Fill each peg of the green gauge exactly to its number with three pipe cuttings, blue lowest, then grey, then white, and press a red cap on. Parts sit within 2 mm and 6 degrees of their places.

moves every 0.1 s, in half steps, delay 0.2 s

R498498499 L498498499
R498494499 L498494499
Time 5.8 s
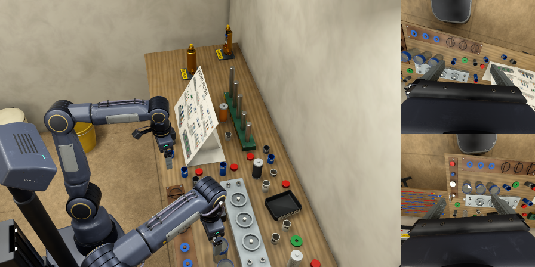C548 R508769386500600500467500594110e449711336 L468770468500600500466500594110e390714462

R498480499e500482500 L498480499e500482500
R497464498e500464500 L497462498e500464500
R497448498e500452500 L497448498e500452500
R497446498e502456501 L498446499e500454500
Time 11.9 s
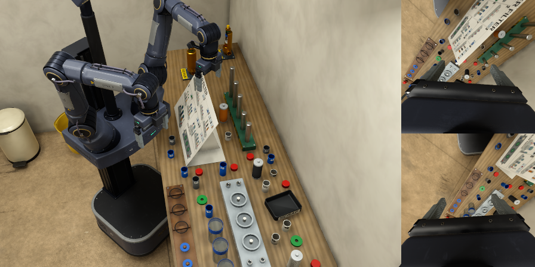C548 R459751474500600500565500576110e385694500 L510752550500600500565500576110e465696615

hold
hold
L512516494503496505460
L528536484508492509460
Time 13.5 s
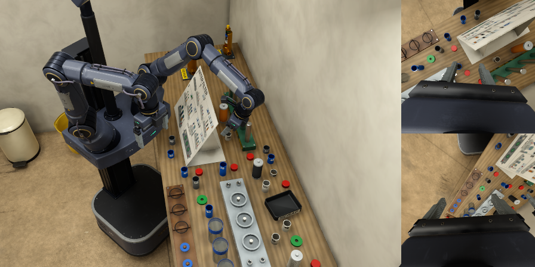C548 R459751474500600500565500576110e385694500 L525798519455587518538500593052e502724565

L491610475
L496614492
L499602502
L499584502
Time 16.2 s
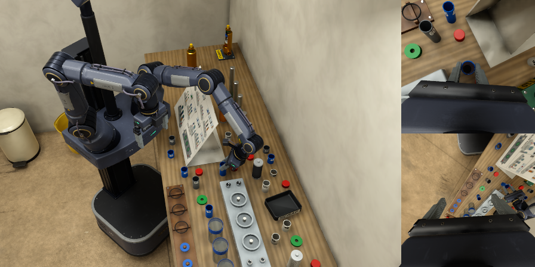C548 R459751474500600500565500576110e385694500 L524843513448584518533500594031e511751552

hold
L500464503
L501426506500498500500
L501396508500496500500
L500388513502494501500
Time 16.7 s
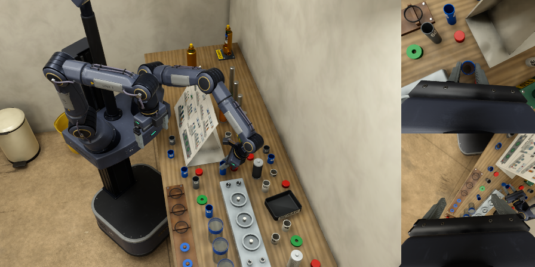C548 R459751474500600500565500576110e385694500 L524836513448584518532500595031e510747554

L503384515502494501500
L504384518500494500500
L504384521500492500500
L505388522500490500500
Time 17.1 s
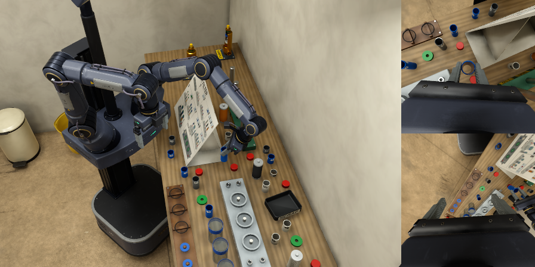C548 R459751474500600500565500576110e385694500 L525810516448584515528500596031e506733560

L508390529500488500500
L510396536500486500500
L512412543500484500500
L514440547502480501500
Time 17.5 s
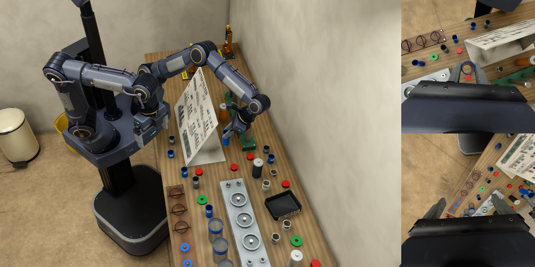C548 R459751474500600500565500576110e385694500 L527789522447584510519500598031e503723568

L520468562502474501500
L525484578500466500500
L529490592500462500500
L529494592500462500500
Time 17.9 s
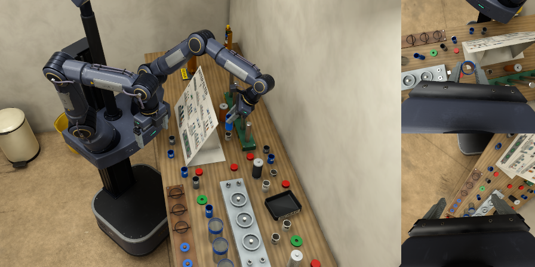C548 R459751474500600500565500576110e385694500 L531783533445584501502500600031e501717578

L532496592500460500500
L532496592500460500500
L529494592500460500500
L526494592500462500500
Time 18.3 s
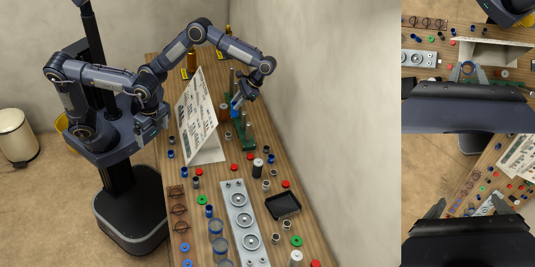C548 R459751474500600500565500576110e385694500 L538782552447584486474500597031e499713591

L522496594501462498500
L518496593501462498500
L512496594500460500500
L505494593500460500500
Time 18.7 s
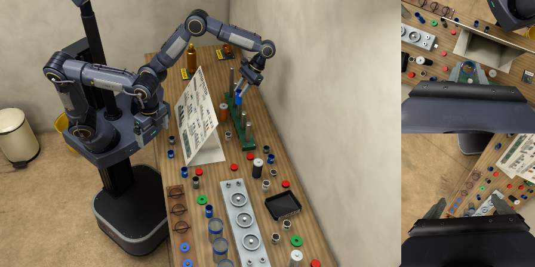C548 R459751474500600500565500576110e385694500 L544781574454584470445500584031e496710601

L499494594500462500500
L495494596501460498500
L491496598500460500500
L490496599502460501500
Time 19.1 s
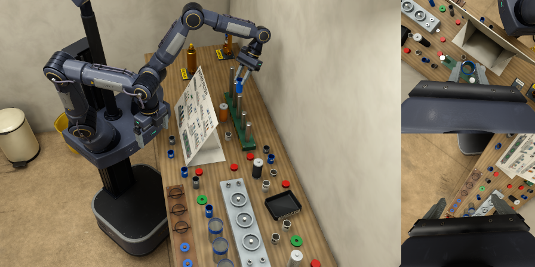C548 R459751474500600500565500576110e385694500 L544780591463584460427500568031e491707610

L489494598500462500500
L489494598501462498500
L489494598501462498500
L490496599502460501500
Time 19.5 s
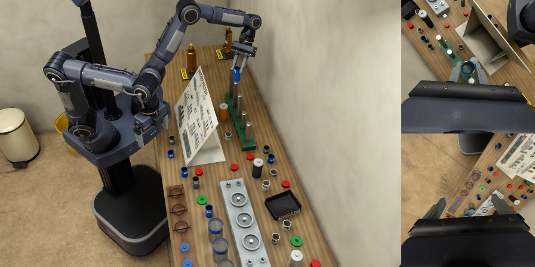C548 R459751474500600500565500576110e385694500 L542780611475584451411500545031e486705616

L490496597500460500500
L489496594500462500500
L491494579501470498500
L493496561500476500500
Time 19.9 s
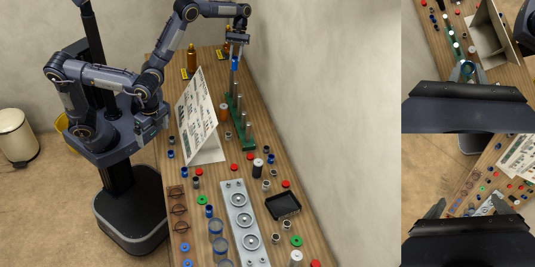C548 R459751474500600500565500576110e385694500 L541779631490584446402500518031e485706620

L494498533500486500500
L496498512
hold
hold
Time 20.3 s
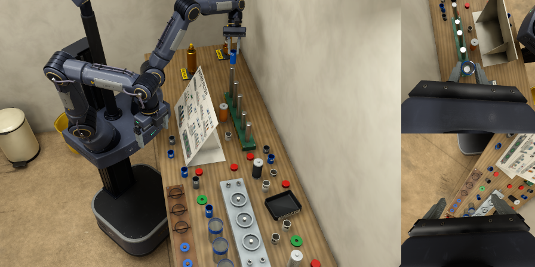C548 R459751474500600500565500576110e385694500 L540779639496584446400500507031e486707622

hold
hold
L496498499
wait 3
L496508499
L496520499
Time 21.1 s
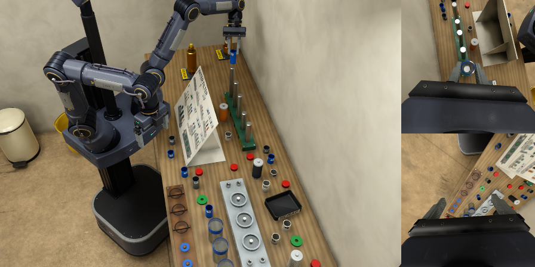C548 R459751474500600500565500576110e385694500 L540779639496584446400500507031e486707622

L496524499
L496522499
L496522499
L496528499
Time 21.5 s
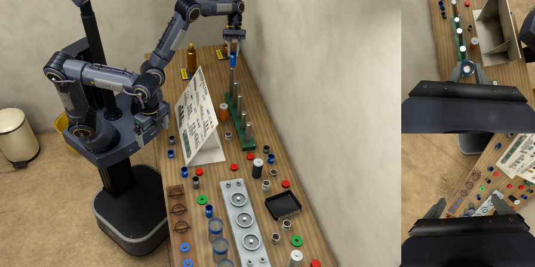C548 R459751474500600500565500576110e385694500 L540783639496584446400500507031e487708622

L497546500
L497562500
L497574500
L497574500
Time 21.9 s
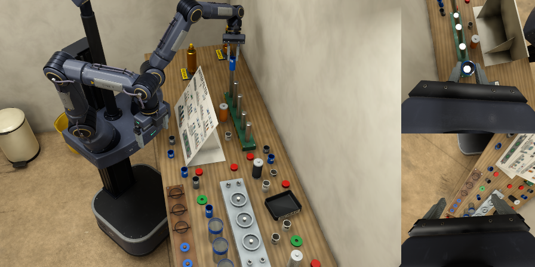C548 R459751474500600500565500576110e385694500 L540793639496584446400500507031e490710623

L497574500
L497572500
L497572500
L497572500
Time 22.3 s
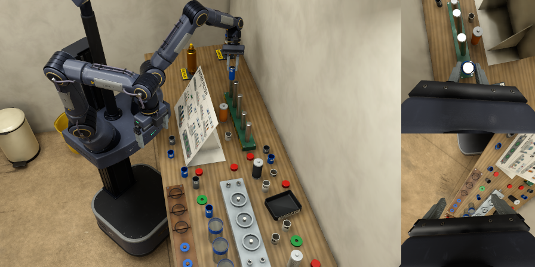C548 R459751474500600500565500576110e385694500 L540810639496584446400500507031e496716625

L497572500
L497574500
L497574500
L498572499
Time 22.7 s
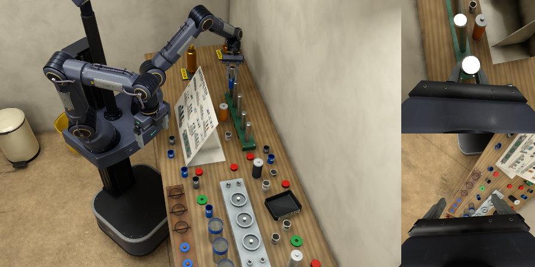C548 R459751474500600500565500576110e385694500 L540824639496584446400500507031e503723627

L497552500
L497526500501500498521
L497508500
hold
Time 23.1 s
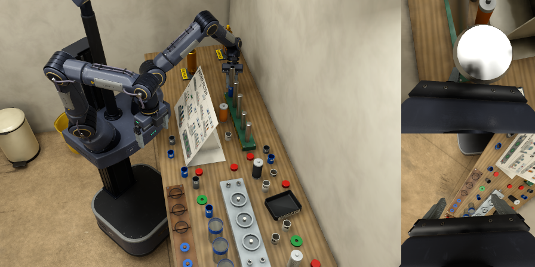C548 R459751474500600500565500576110e385694500 L540835639496584446400500507031e507730629

hold
hold
hold
hold
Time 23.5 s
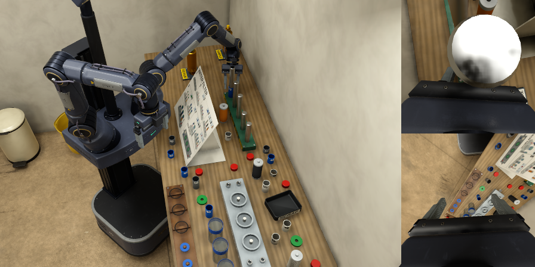C548 R459751474500600500565500576110e385694500 L540835639496584446400500507052e507730629

hold
L498468499
L498436499
L496404499
L496392499
L497382500
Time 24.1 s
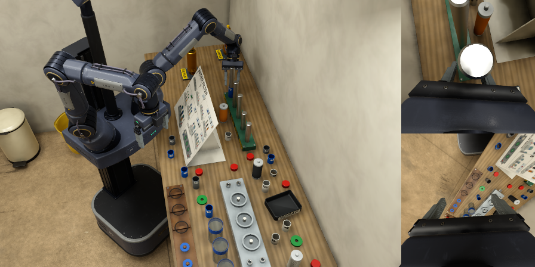C548 R459751474500600500565500576110e385694500 L540825639496584446400500507052e503724627

L497380500
L496384499
L495386491498502499500
L492412465498504499500
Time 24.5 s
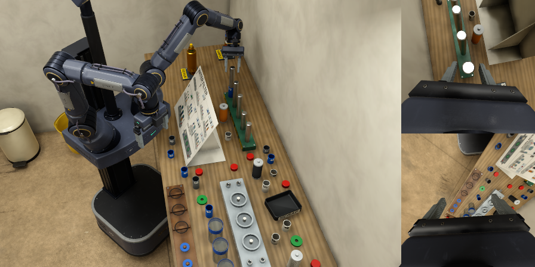C548 R459751474500600500565500576110e385694500 L540798639496584446400500507052e493713624

L487436436499508502500
L481464408499512502500
L479480391500514500500
L477488385500514500500
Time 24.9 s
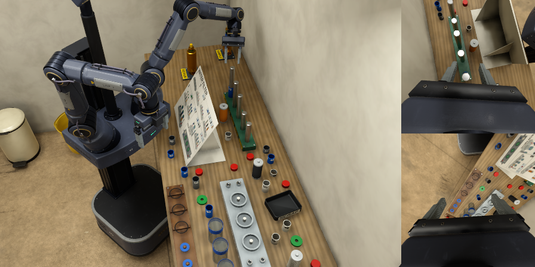C548 R459751474500600500565500576110e385694500 L538787628493584446401500512052e483705620

L475488386500514500500
L475488386498514499500
L477488387498514499500
L477488385500514500500
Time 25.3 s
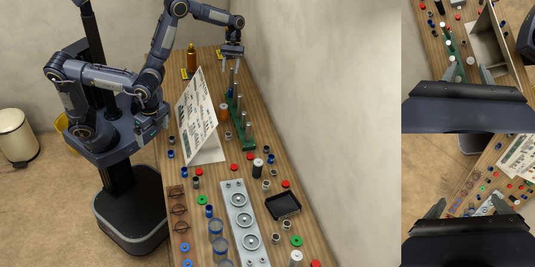C548 R459751474500600500565500576110e385694500 L533785602488584447403501523052e473699617

L477488387500514500500
L477488387499514502500
L477488387497514500500
L478488383498514499500
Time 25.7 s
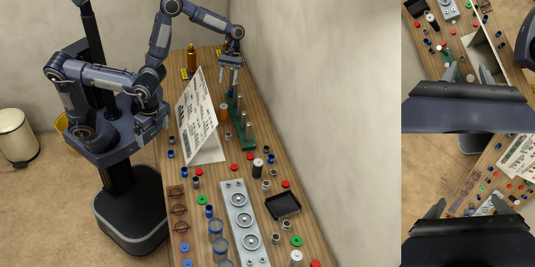C548 R459751474500600500565500576110e385694500 L530783581483584449405500532052e470698616

L475490386500514500500
L477490387500514500500
L479492389498514499500
L478492386498514499500
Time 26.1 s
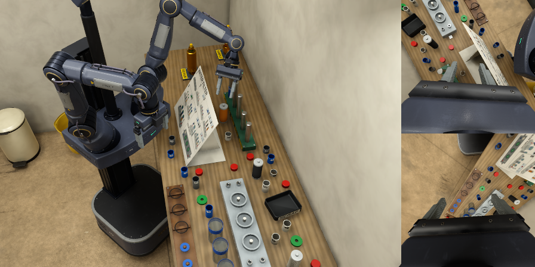C548 R459751474500600500565500576110e385694500 L525781558478584451409500541052e473698613

L477494385500514500500
L477496385500514500500
L479500389498514499500
L480512400498512499500
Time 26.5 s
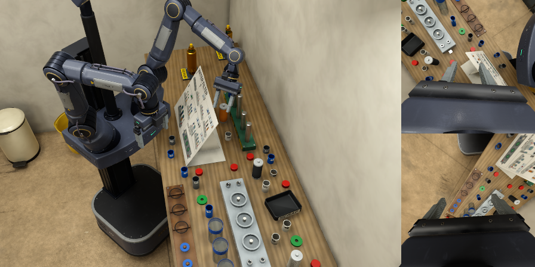C548 R459751474500600500565500576110e385694500 L521780534473584453413500550052e480700605

L482528409498510499500
L484548414499510502500
L483562415499510502500
L482570414500512500500
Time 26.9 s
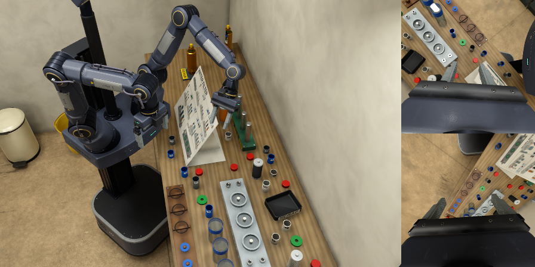C548 R459751474500600500565500576110e385694500 L517788512468584456419500558052e488704593

L481572411498512499500
L484570414498510499500
L484572411498510499500
L483572412498510499500
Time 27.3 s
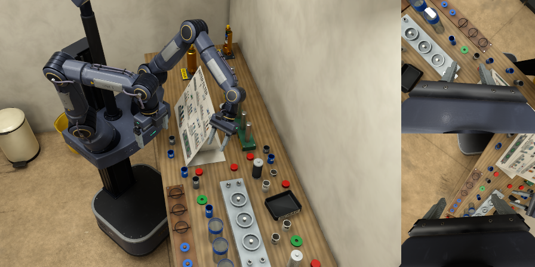C548 R459751474500600500565500576110e385694500 L514801496465584458423500564052e496713577

L483572412498510499500
L484570414500510500500
L484572411500512500500
L483572412498512499500
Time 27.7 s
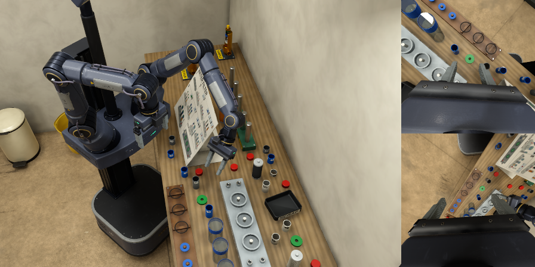C548 R459751474500600500565500576110e385694500 L511815478462584461428500569052e501726560

L483570415498510499500
L486562425498508499500
L487550439498506499500
L493526467498504499500
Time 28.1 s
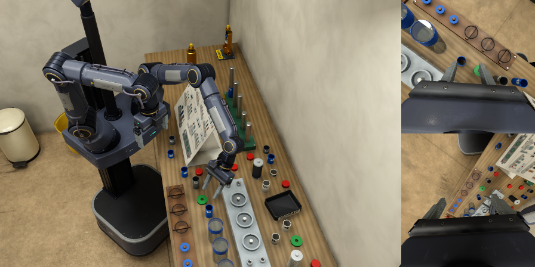C548 R459751474500600500565500576110e385694500 L508831459459584464434500575052e501744544

hold
L502498501
hold
L500500503
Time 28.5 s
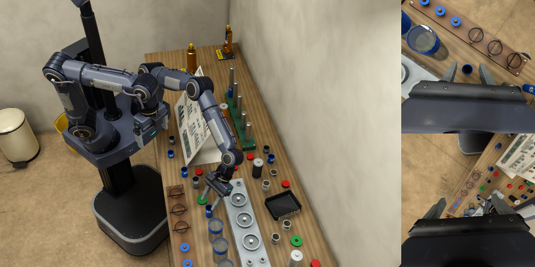C548 R459751474500600500565500576110e385694500 L507834456459584465435500576052e500749540

L500516503
L503534502500498500500
L502544504
L500540503500500500460
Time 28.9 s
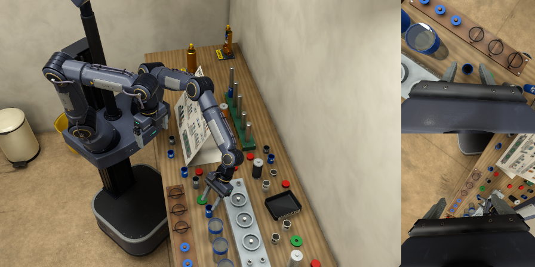C548 R459751474500600500565500576110e385694500 L508837456459584464435500576052e500751539

L499534502500500500460
L499526502500500500460
L499514502500500500460
L498506503500500500469
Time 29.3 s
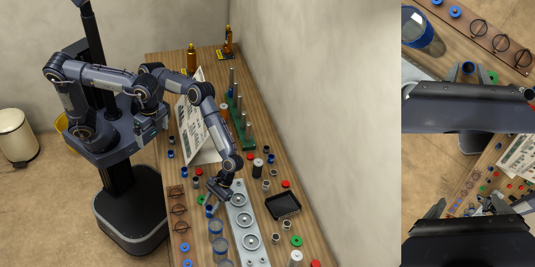C548 R459751474500600500565500576110e385694500 L508844456459584464434500576032e501756538

hold
hold
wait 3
L501478511
L505450522500502500500
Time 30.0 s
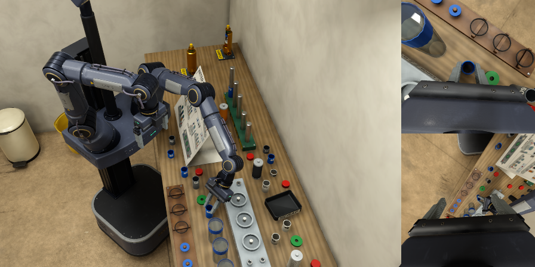C548 R459751474500600500565500576110e385694500 L508844456459584464434500575031e501756538

L518424545500504500500
L525422571500508500500
L533430587500508500500
L535440594502510501500
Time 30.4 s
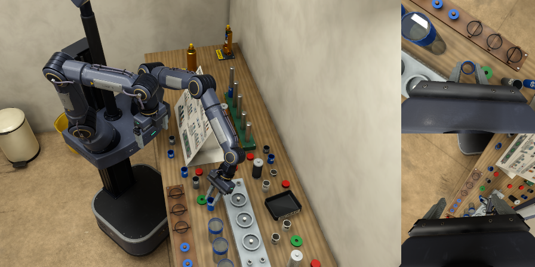C548 R459751474500600500565500576110e385694500 L511833465458584465436500577031e503745545

L539454599502510501500e524460570
L540462604500510500500
L541468606500510500500
L541470606500512500500
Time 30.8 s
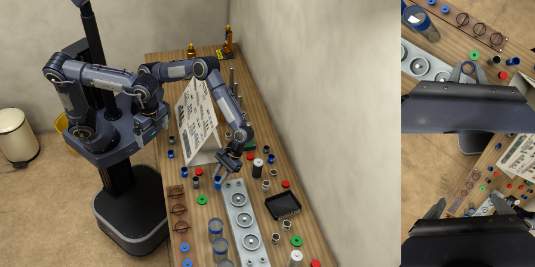C548 R459751474500600500565500576110e385694500 L519823484456584468441500581031e507734560

L542470608502512501500
L540470604502510501500
L541470606501510498500
L536472605500510500500
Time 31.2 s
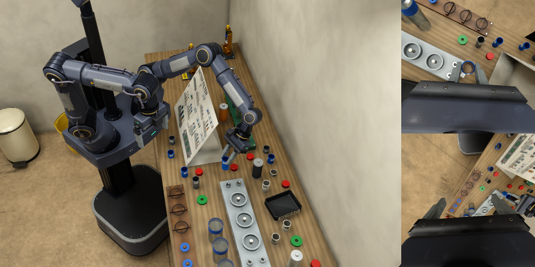C548 R459751474500600500565500576110e385694500 L529816508453584472448500586031e509729573

L534470609500512500500
L533468610502512501500
L527468611503510500500
L523470610500510500500
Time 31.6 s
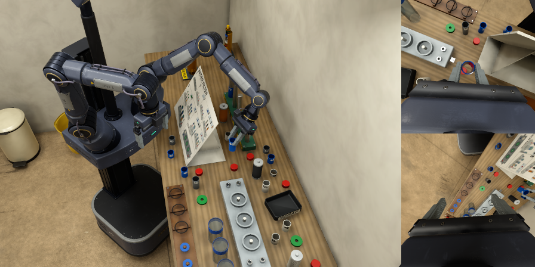C548 R459751474500600500565500576110e385694500 L536811528451584475454500589031e509724585

L517470613500510500500
L515470614500510500500
L509468614500512500500
L505470613500512500500
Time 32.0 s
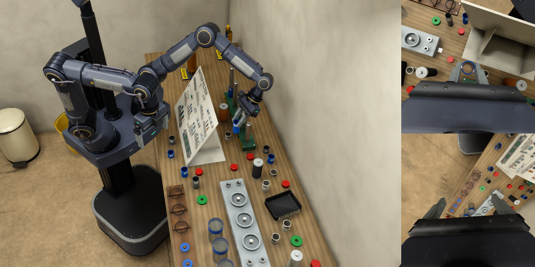C548 R459751474500600500565500576110e385694500 L540805550450584478460500592031e507720595

L502470614502510501500
L502470614503510500500
L502470614501510498500
L501472611500510500500
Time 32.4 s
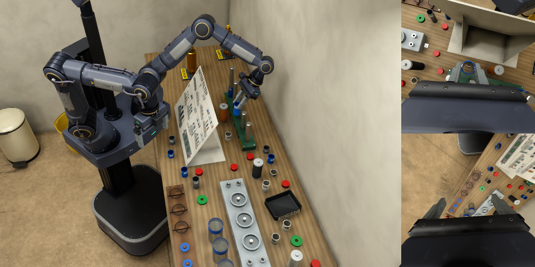C548 R459751474500600500565500576110e385694500 L542799574448584482467500595031e503717604

L502472614500510500500
L502474614502512501500
L500476615502512501500
L502480614500510500500
